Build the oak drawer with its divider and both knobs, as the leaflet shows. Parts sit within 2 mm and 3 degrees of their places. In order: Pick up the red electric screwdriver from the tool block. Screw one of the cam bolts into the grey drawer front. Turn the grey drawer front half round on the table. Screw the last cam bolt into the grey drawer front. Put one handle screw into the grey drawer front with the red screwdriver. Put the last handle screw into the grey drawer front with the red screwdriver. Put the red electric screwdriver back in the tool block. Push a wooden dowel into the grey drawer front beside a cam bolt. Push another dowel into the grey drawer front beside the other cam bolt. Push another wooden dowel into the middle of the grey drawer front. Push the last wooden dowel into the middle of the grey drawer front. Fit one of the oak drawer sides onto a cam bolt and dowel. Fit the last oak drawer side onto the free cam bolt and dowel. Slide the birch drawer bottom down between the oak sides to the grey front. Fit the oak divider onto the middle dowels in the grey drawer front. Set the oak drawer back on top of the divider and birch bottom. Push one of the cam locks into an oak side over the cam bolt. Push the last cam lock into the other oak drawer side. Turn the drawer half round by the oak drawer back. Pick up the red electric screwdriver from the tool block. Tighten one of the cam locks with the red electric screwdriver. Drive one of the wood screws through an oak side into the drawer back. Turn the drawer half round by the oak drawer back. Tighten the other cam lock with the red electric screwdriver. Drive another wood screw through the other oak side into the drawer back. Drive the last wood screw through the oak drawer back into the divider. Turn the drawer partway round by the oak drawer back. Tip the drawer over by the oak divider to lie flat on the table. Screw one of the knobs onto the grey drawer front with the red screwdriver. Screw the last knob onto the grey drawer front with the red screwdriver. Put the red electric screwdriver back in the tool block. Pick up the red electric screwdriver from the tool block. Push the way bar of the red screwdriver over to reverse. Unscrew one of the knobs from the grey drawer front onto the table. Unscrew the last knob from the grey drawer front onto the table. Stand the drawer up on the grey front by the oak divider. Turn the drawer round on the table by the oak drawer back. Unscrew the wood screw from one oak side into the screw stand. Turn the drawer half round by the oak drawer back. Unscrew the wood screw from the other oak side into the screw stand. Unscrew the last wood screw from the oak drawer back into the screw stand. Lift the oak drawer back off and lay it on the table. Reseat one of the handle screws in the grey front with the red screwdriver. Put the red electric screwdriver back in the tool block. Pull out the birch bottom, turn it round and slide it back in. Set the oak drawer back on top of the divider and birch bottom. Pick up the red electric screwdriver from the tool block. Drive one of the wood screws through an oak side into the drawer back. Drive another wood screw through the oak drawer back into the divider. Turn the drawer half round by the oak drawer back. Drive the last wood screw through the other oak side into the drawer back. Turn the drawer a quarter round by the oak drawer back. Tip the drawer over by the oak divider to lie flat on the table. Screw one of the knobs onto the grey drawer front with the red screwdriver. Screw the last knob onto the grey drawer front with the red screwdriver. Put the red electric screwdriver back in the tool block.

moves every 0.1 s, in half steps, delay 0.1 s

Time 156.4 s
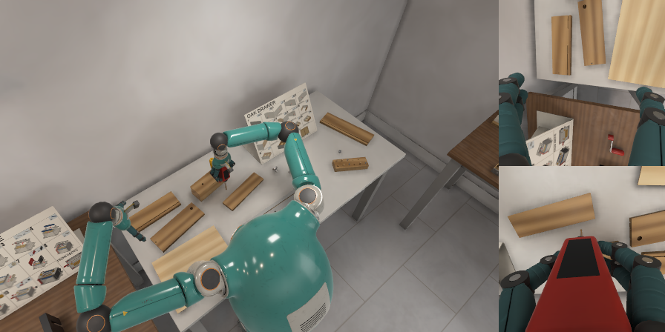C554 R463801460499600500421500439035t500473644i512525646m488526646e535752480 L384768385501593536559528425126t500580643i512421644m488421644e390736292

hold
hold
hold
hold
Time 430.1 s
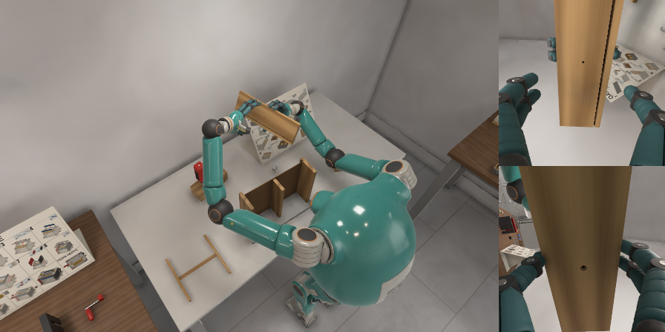C554 R515738488441458431528409531088t500446645i512551647m488551646e593794476 L497729480560542568472591468110t500564645i512437646m488437647e467758388

R530506497516494500500
R555514492531488497500
R575520487542482495500
R586522483550480495500
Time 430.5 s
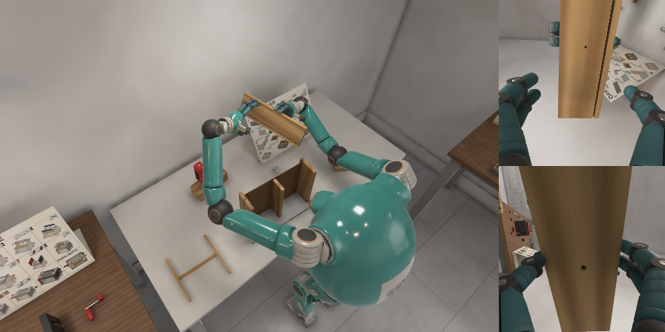C554 R524741486445471422525405517088t500446645i512551647m488551646e596793479 L497729480560542568472591468110t500564645i512437646m488437647e467758388

R587522481554478496500e556466550
R579522479554478496500e569456557
R571524478552478496500e570450553 L500502498t500501500i500499500m500499500
R562524473554478496500e567444547 L497508493495500505500
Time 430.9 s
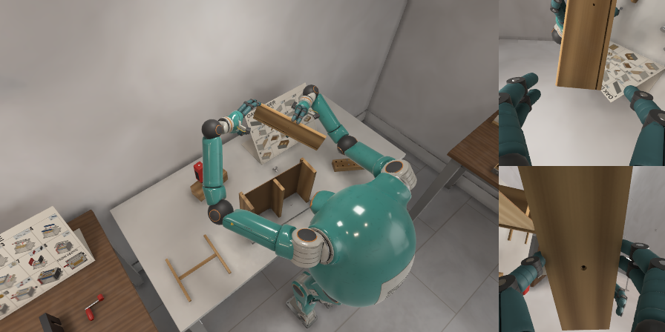C554 R539746482456502410522403487088t500446645i512551647m488551646e607787489 L497729480560542568472591468110t500564645i512437646m488437647e467758387

R550522469552478496500e558438540 L496516483489502512500
R537522464555478494500e550430534 L492534465478502524500
R526524461555478494500e539424528 L488552448468504533500
R513524454557478495500e526416522 L483558432460506538500
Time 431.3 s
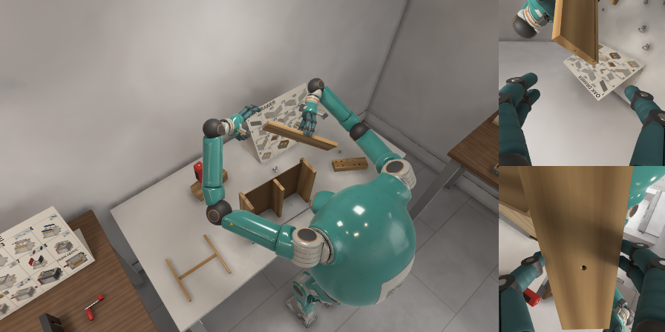C554 R551753474473544414524417450088t500446645i512551647m488551646e620774498 L496735475554557562461582459112t500565645i512436646m488436647e466756386

R501524451555478494500e511416515 L483560422459506542500
R488524448554478496500e490418508 L486558412462508540500e485466459
R478522446552478496500e467426499 L489550407467510535500e481454442
R465524438552480496500e449426490 L492544402470512532500e482452430
